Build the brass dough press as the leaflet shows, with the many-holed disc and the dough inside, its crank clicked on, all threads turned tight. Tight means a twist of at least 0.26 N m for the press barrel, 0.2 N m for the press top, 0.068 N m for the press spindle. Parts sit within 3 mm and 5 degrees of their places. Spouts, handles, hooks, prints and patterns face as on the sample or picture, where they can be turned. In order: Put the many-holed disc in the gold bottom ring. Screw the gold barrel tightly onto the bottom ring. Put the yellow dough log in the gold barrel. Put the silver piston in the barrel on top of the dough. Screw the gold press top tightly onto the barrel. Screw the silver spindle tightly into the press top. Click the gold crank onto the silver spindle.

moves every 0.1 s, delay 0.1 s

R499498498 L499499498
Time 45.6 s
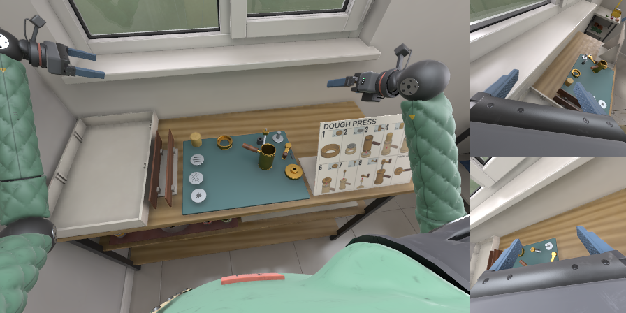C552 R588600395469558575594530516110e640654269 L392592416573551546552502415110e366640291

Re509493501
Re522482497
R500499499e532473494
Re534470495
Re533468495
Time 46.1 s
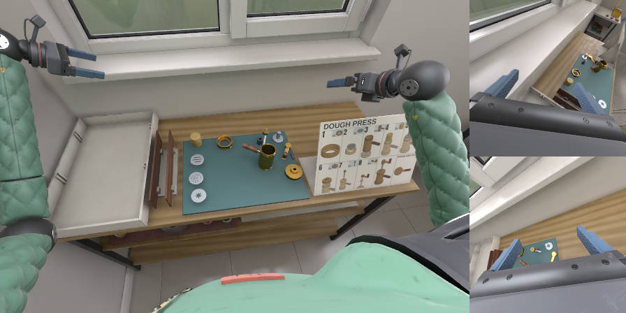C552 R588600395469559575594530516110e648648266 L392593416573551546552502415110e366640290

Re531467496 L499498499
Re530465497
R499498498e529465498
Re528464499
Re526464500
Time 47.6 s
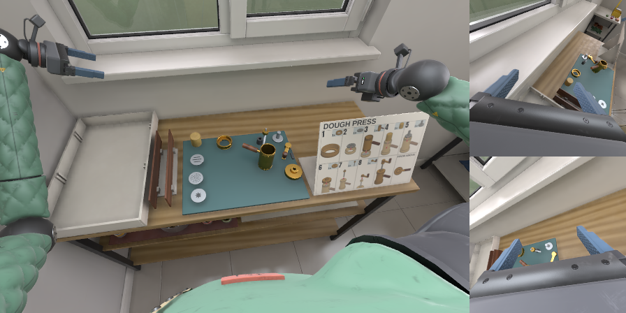C552 R588600395468558575594530516110e683596258 L392592416573551546552502415110e365640291

Re509467508
Re508469508
Re507470508
Re506470509
Re505473509
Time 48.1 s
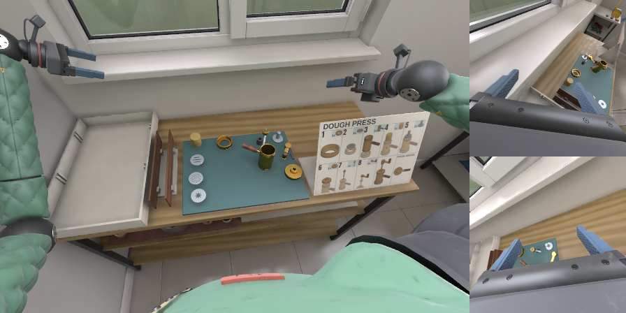C552 R588600395468558575594530516110e687583258 L392593416573551546552502415110e365640291

Re505473509
Re504477508
Re503478509
Re503477509
Re502479509
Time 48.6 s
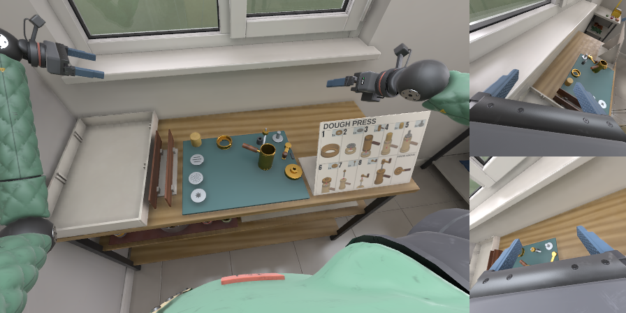C552 R588600395468558575594530516110e690572259 L392592416573551546552502415110e365640291

hold
Re500489509
hold
hold
hold
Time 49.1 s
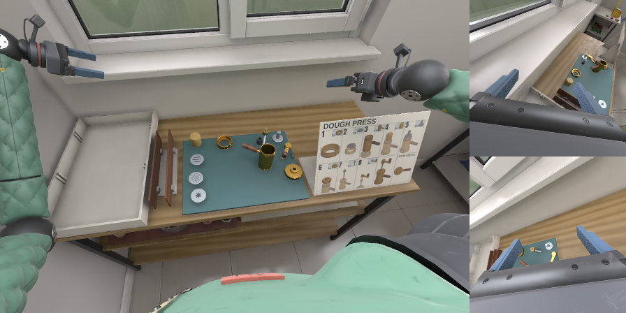C552 R588600395469559575594530516110e690566260 L392592416573551546552502415110e365640291

hold
Re498504507
Re498508506
Re498511505
Re498511505
Re498511505
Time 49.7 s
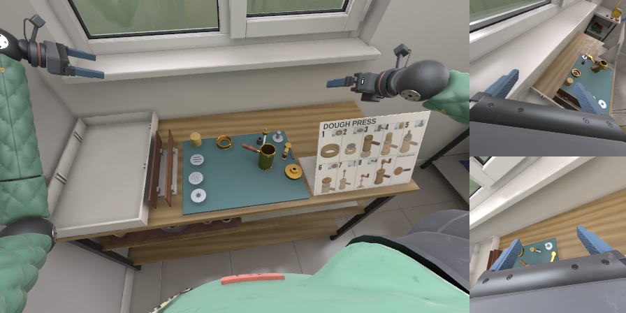C552 R588600395469559575594530516110e690570259 L392592416573551546552502415110e365640291

Re497511506
Re497512506
Re497511506
Re497513505
Re496514505
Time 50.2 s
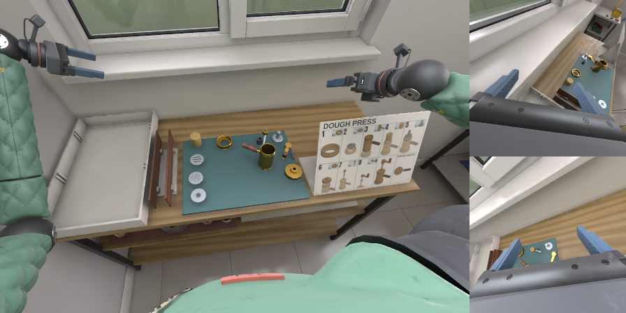C552 R588600395469559575594530516110e688578259 L392592416573551546552502415110e365640291

Re496515505
Re495515506
Re495517505
Re494518505
Re493519505
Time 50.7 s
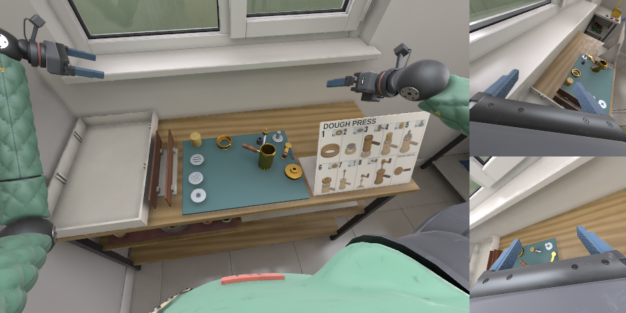C552 R588600395469559575594530516110e686589258 L392592416573551546552502415110e365640291

Re493519506
Re492521506
Re491523506
Re490523505
Re488524506
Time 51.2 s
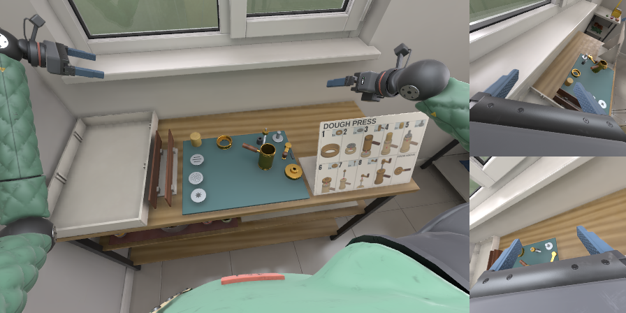C552 R588600395469559575594530516110e681602258 L392592416573551546552502415110e365640291

Re487525507
Re486526507
R496498498500500500464e488520509
R487498495499499499500e495507514
R476502491498497498500e502492519
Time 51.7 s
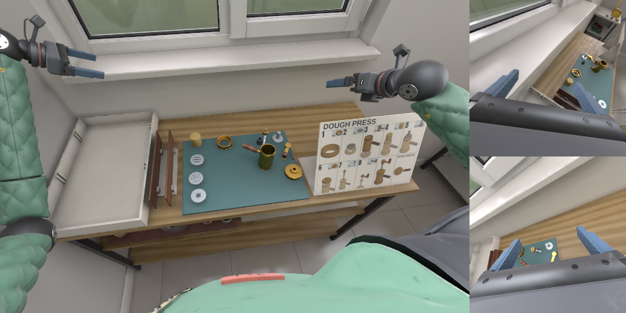C552 R587600395468559575594530516110e674616259 L392592416573551546552502415110e365640291

R464510487497495497500
R455516485496494496500
R452521484496494495500
R451523483495493495500e500485539
R451525483495493496500e494493540
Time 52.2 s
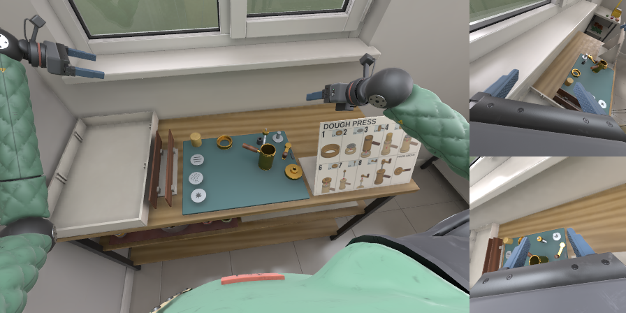C552 R569607390467565569594525522074e675611270 L392592416573551546552502415110e366640291

R452523483496494496500
R450524483496493495500
R451523483496493495500
R452523484496493496500
R451523483496494496500e462534535
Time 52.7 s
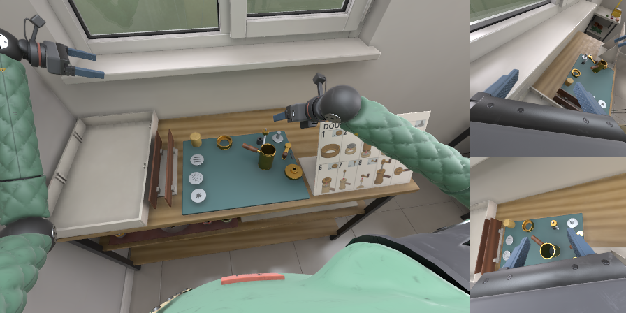C552 R542621381465573558593519532074e668616289 L392592416573551546552502415110e366640290

R450523483496494495500e459532536
R451523483496493495500
R451524483496493495500
R451524483496493495500
R451524483496494494500
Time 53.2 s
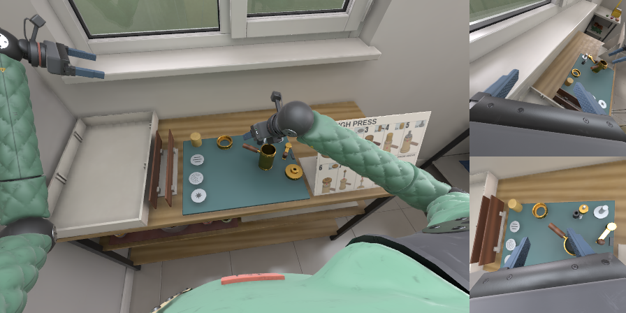C552 R519633375465579550590514541074e648634304 L392592416573551546552502415110e366640290

R451524483496494494500
R452524484497494495500
R452523484497493495500
R452523484497493495500
R453523484497494494500
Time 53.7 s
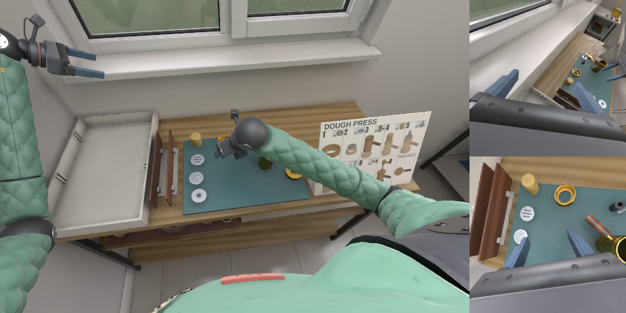C552 R494646367468586541586508550074e623649314 L392592415573551546552502415110e366640290

R454524484497494494500
R454525485497493495500e456509517
R457526486498494495500e465498525
R464527488498495495500e471497521
R477526491498495496500
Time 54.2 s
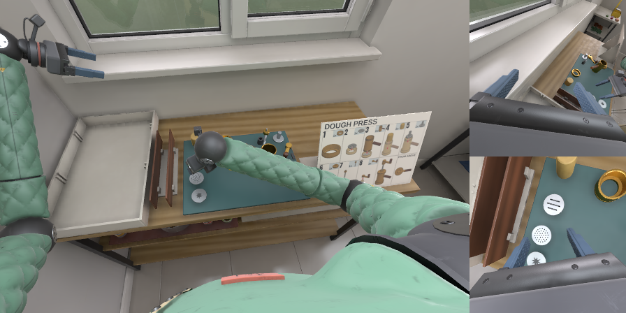C552 R468661360474591533580501560074e601655323 L392592415573551546552502415110e367640290

R489521494
R498510498499498499500
R501502499
R502498499500500500500
R501499499
